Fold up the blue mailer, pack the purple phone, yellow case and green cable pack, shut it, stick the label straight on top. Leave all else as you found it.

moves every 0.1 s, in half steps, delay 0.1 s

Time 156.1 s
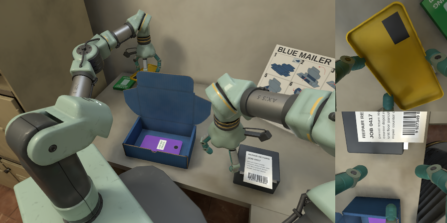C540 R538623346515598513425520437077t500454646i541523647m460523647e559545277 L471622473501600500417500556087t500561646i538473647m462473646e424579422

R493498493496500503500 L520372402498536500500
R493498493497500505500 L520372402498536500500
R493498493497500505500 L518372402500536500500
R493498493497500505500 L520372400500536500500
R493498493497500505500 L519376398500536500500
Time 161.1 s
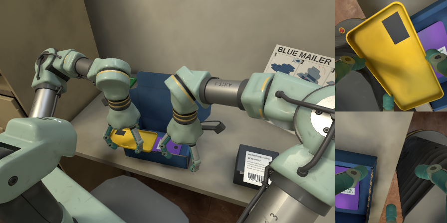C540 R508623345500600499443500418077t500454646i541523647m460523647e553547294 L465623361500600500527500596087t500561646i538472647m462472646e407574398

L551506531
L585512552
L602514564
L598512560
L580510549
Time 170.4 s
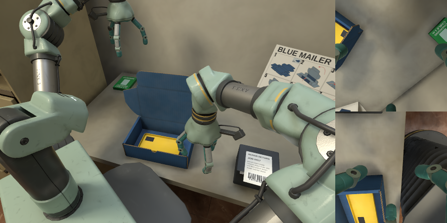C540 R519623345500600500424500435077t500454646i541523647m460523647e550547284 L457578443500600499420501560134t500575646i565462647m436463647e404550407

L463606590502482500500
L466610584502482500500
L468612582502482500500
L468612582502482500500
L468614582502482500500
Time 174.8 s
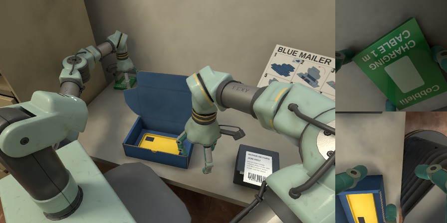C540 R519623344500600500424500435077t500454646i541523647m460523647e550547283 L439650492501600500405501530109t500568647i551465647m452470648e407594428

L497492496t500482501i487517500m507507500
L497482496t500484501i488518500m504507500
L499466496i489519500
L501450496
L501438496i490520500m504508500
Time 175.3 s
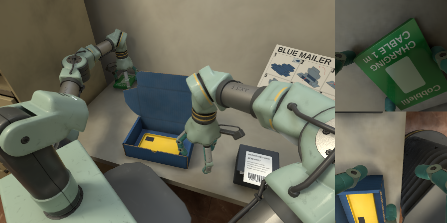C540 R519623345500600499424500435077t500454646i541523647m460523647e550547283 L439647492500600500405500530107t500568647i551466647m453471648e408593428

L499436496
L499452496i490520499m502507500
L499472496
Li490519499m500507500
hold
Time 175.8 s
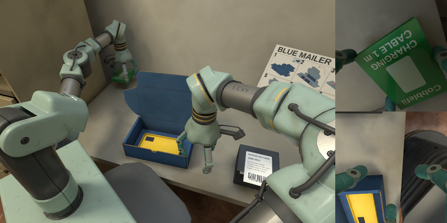C540 R519623345500600500424500435077t500454646i541523647m460523647e550547283 L439638492500600500405500530108t500570646i552468647m454472648e411588427

hold
L505474477500508502500
L512448456500518502500t501482502m499507500
L520414428500530500500
L525392409500538500500
L530378399500542500500t501481502i491518500m499507500
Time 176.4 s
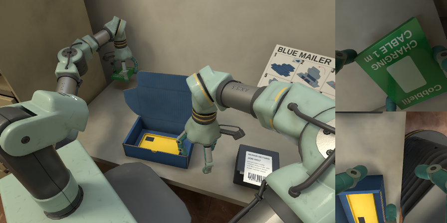C540 R519623345500600499424500435077t500454646i541523647m460523647e550547283 L441630485500600500408500540108t500570646i552469647m453473648e403581425

L531372396500544500500
L531370396498544500500
L531370396498546500500t501481502i491517500m498508500
L529370397498546500500t501481502
L529370397500546500500t501481501m498508499
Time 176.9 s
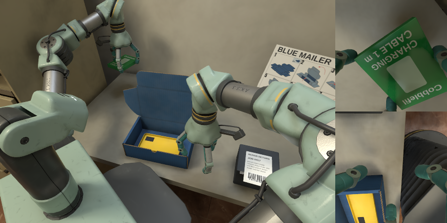C540 R519623345500600499424500435077t500454646i541523647m460523647e550547283 L447606466500600501424500564108t500570646i552469647m452473648e399569419

L531370394498546500500t501481498i484502497m518515497
L531374394498546500500t501483498i485499497m522515497
L534384386498546502500t501484499i487498498m524516497
L538400377500546500500t501485499i492502499m521516498
L543428364500548500500t501485499i496505499m518516498
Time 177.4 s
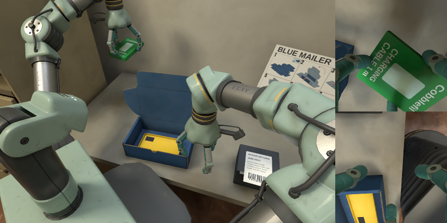C540 R519623345500600500424500435077t500454646i541523647m460523647e550547284 L454578442500600500452500588088t500557647i534480646m449472646e402548405

L547452356500548500500
L549476349500548500500i497505499m517515498
L552488347500546500500
L552496345498546500500
L552498345498544500500i496504499m516515499
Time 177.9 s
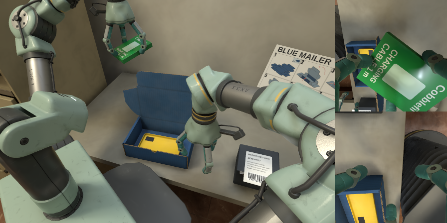C540 R519623345500600500424500435077t500454646i541523647m460523647e550547284 L463570415500600501482499598087t500557647i536482646m451471646e403544401

L552498347498544500500
L552502349500544500500
L549520355498548500500
L545546366498552498500
L534586400498556498500t500485499i496504499m516514499
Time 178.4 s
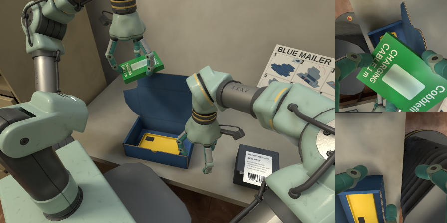C540 R519623344500600500424500435077t500454646i541523647m460523647e550547284 L475572381499600501519499598086t500556647i537483646m451471646e417542401

L521622436498554498500
L508648471498552500500
L499658490496548501500
L496660501496546499500
L494654503498542498500
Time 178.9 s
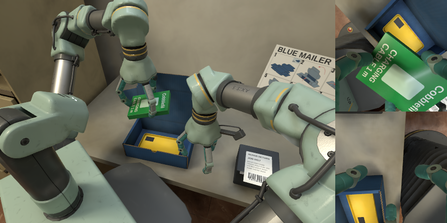C540 R520623345500600500424500435077t500454646i541523647m460523647e550547284 L479599370499600501554500584086t500555646i538484646m452471646e426557413

L496630503498536498500
L496600501500528500500
L498558500500518500500
L498526498
hold
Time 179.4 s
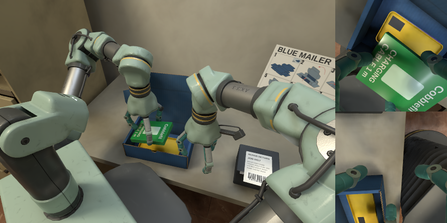C540 R519623345500600500424500435077t500454646i541523647m460523647e550547284 L478622371500600500571500570085t500555646i538485646m452471646e429568420

hold
hold
B500499501
L500498498 B498496508
B495489521
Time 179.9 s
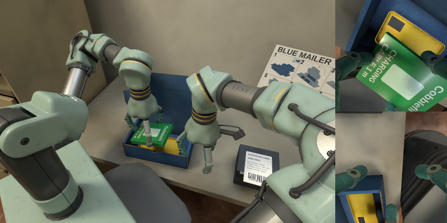C540 R519623345500600499424500434077t500454646i541523647m460523647e550547284 L478623371500600500571500570085t500555646i538485646m452471646e428568419

B491480537
B488471551
B485464562
B483460570
B483457576
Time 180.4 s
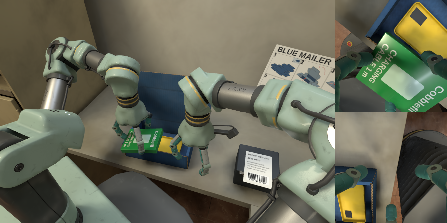C540 R514623342500600500438500422077t500454646i541523647m460523647e556547288 L468623360500600501557500582085t500555646i538485646m452471646e411568399

B483456578
B484458576
B484461569
B486466560
B488473549
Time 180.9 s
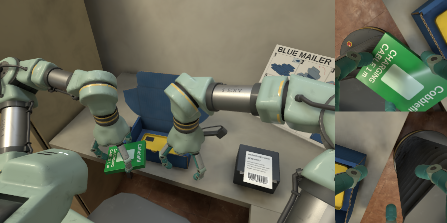C540 R507623337500600500459500409077t500454646i541523647m460523647e561547295 L458623343500600500535500594085t500555646i538485646m452471646e393569366

B492481535
Li495504499m514513498 B496490518
hold
hold
hold
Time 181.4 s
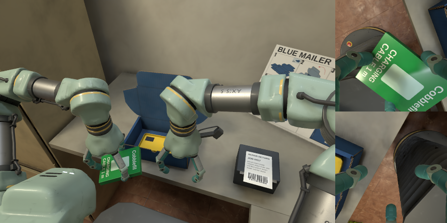C540 R506623336500600500465500406077t500454646i541523647m460523647e562547298 L457623339499600500528500596085t500555646i539485646m453471646e390569357

hold
hold
hold
hold
L502498502
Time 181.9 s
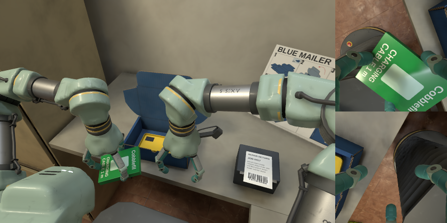C540 R506623336500600500465500406077t500454646i541523647m460523647e562547298 L456623339500600500528500596085t500555646i539485646m453471646e390568357

L515500518
L534502539i494503499m512514499
L556504566
L572506588
L582508601
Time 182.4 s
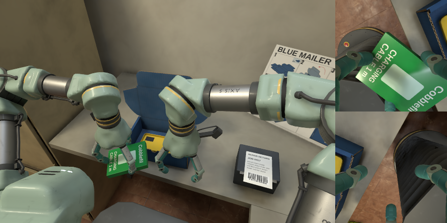C540 R506623336500600500465500406077t500454646i541523647m460523647e562547298 L464624348499600500529500596085t500555646i538485646m453471646e395569360

L585510607
L585510607502498498500
L580508603
L567506587
L552504565
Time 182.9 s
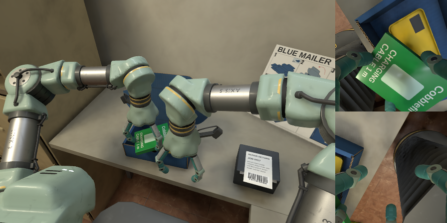C540 R506623336500600500465500406077t500454646i541523647m460523647e562547298 L481626370500600499528501596085t500555646i538485646m453471646e411571364

L532500538
hold
hold
hold
hold
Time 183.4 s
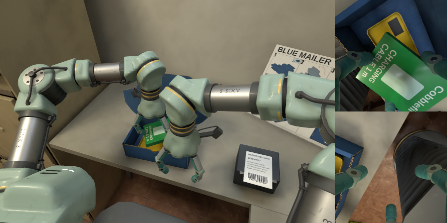C540 R506623336500600500465500406077t500454646i541523647m460523647e562547298 L485627375500600500528500596085t500555646i538485646m453471646e415571364

L500520498500502500500
L502544498
L502568498
R500498498 L502572498t500487499i495502500
L500574498i497499502m512516499
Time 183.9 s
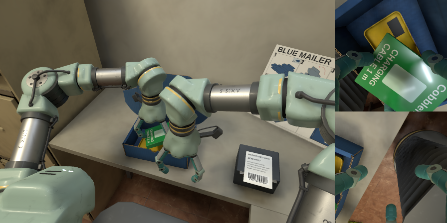C540 R506623336500600500465500406077t500454646i541523647m460523647e562547298 L485633375500600500529501596077t500551647i536487645m456474646e415574365

L500550498t500484498i484502497m521510496
L499534496t500485498i483503496m519507496
L499524496t500506501i508491501m493492502
L500516498t500521502i523485503m477485503
Lt500528502i530482503m470482503
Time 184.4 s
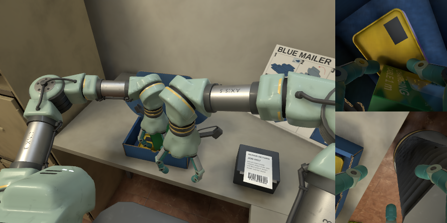C540 R506623336500600500465500406077t500454646i541523647m460523647e562547297 L485644375500600500528500596066t500544646i534480646m465480646e415582368

Lt500524500i527484500m474484500
Lt500519500i526485499m475485499
Lt500513500m485491499
Lt500507500i505497500m495497500
Li499501500m501501500
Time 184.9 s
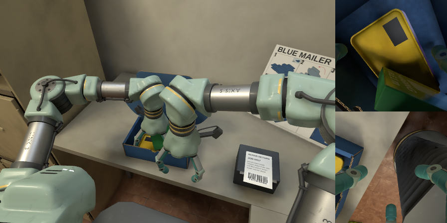C540 R506623336500600500465500406077t500454646i541523647m460523647e562547298 L485645375500600500528500596135t500573647i566462646m434462646e415582368

Li497502500
hold
L500494498
L500482498
L500462498
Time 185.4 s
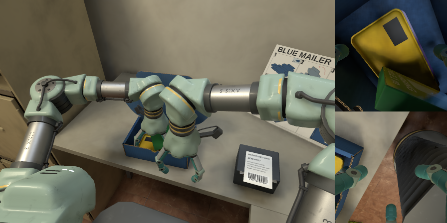C540 R506623336500600500465500406077t500454646i541523647m460523647e562547298 L485644375500600500528500596131t500573647i563463646m436463647e415582368

L500434498
L500414498
L502412498
L501426496
L499454496
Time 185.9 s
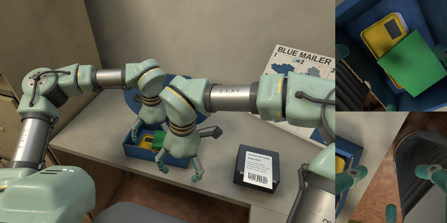C540 R506623336500600500465500406077t500454646i541523647m460523647e562547298 L485631375500600500528500596131t500574647i563463646m436463647e415574365

hold
hold
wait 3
L500498500
hold
L498500500
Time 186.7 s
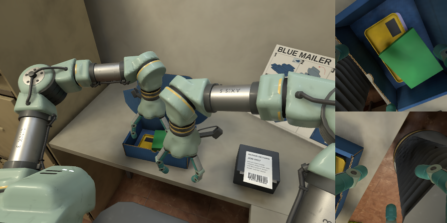C540 R506623336500600500465500406077t500454646i541523647m460523647e562547298 L485627375500600500528500596131t500574647i563463646m436463647e416571364

hold
hold
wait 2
Rt500495502i504502501m496503501
Rt500483503i514508502m486508502
Rt500472501i524514501m476514501
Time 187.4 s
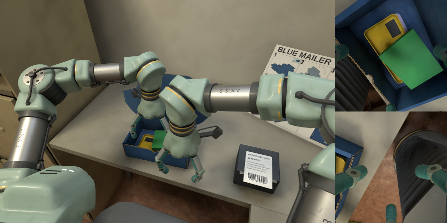C540 R506623336500600500465500406083t500450648i543524647m458525648e562547298 L485627376500600500528500596131t500574647i563463646m436463647e415571364

Rt500474499i525515499m475514499
Rm483510497
Rt500490498i508505498
Rm497502499
Rt500497499
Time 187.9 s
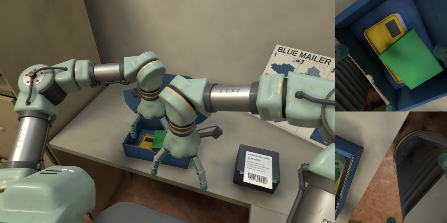C540 R506623336500600500465500406142t500419647i570541647m430541647e562547298 L485627376500600500528500596131t500574647i563463646m436463647e415571364

R502496502500500502500t500506500i497498500m504498500 L500496498t500497500i496502500m504502500
R511484517503498510500t500513500i490494500m510494500 L494494499500504498500t500489500i489506500m511506500
R519470536507494521500t500512500i490494500m510494500 L484494500500508498500i489506500m511506500
R528458552511492531500t500509499i491495499m509494499 L474492502499512496500t500492500i489506500m510506500
R533452560511490535500t500506500i491495500m509494500 L466492503499514494500t500495500i489506500m510506500
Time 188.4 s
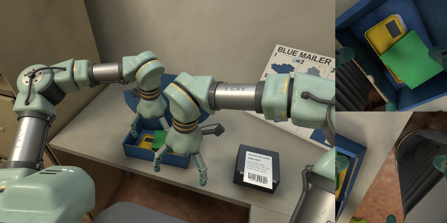C540 R507620339493600502467499406124t500430647i561535647m440535647e568550296 L483626376501600500531500595109t500563647i553469646m446469647e413571364

R536450563513492536500t500505500i491495500m510494500 L458490504499516492500t500495500i489506500m511506500
R534450564513492536500t500505500i490494500m511494500 L451488507499520490500t500494500i490506500m510506500
R534450566513492536500t500507500i491494500m510494500 L443486508499522490500t500492500i496503500m504503500
R534452566515490536500t500508500i490494500m510494500 L439486509498524488500t500491500i496503500m504503500
R534452566515490536500t500508500i490494500m510494500 L437486511498524488500t500491500m503502500
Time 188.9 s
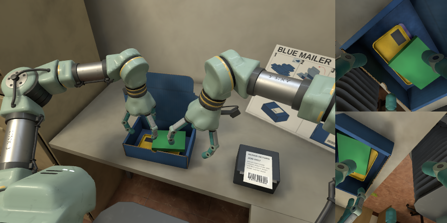C540 R514610354467594509473500404095t500440647i547527647m455526647e579559294 L474625378507600498543498590083t500554647i540477646m459476647e400573363

R534454566515492536500t500508500i490494500m510494500 L437488511498526488500t500496500i499500500m501500500
R532454564515492536500t500508500i490494500m511494500 L437488511498526488500t500498499i494504499m507504499
R532454566517494536500t500509500i489494500m509495500 L437488511500526488500t500497500i499500500m501501500
R532454566517494536500t500511500i495497500m505498500 L439490513500526488500t500495500i495503500m505503500
R532454566517494536500t500512500i495498500m503498500 L445494512502524488500t500497500i502499500m498499500
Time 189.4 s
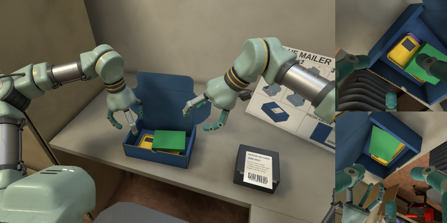C540 R519601366446582516479504402066t500452647i533519647m468518647e584567296 L462623380515599496558495582071t500547646i536479646m464479646e388575360

R532456566517494536500t500512500 L457506508501522490500i502499500
R530458564517494534500t500507499i488493497m511494497 L473516506501520490500
R527460561517494532500t500503500i499499500m501500500 L484522502501516492500m499499500
R526464553516496528500t500501500i502501500 L494522501501512494500
R517476534511498521500 L496512501
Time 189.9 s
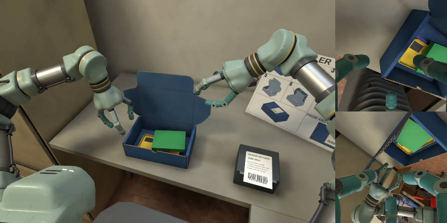C540 R526591382425562522481512402045t500466647i525514646m475515646e582576304 L454625382522597493570489571071t500544646i538478646m462478646e377581357

R508486515
L500498498
hold
hold
hold
R476500504504498499500 L500520498
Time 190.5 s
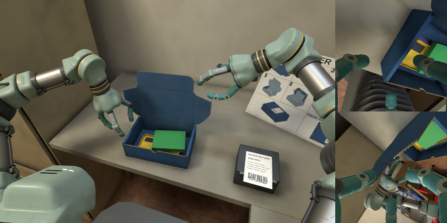C540 R527589386421556524481514403050t500467647i528517647m472516647e582578305 L454626383523597493571488569071t500544646i538478646m462478646e377581357

R451502509508494499500 L500540498
R425502515510492497500 L500550498
R417504516512492496500 L500544498
R427502515510494497500 L500538498
R443502510510494499500 L499534496
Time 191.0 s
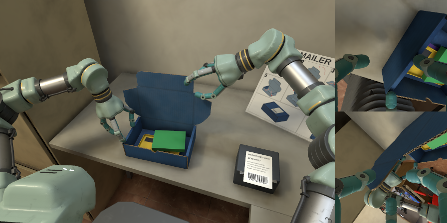C540 R514590389421556523486520403050t500467647i529517647m472516647e577578310 L454634383524597493571488569072t500544646i538478646m462478646e376586358

R466500505 L500532498
L500532498m501499502
R496500503500500500500 Lt500499501m501498503
Lt500498500i497502500m504500502
Lt500494500i492505499m508503501
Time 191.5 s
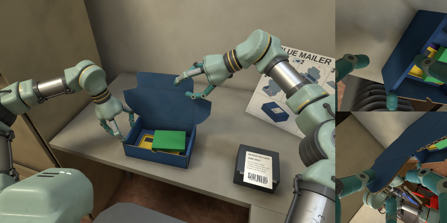C540 R510590390420556523488523403050t500467647i529517647m472516647e575579312 L454634383526596493571486569072t500545646i537479646m461479645e375587358

Lt500490499i488507498m512505500
Lt500491499i492504498
Lt500493500i499500500m509504501
R500500502 Lt500496500i504497501m507503501
Lt500497501i506497502m505502502
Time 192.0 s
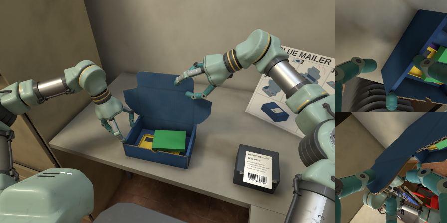C540 R510590390420556523488523403050t500467647i529517647m472516647e575578312 L454634383526596493570486569065t500543646i529483645m462479644e375587358

Lt500498501i505497501m504501502
Li504498501m503501502
Lt500499501i503498500
hold
Li502499500m502500502
R500500500508498497500
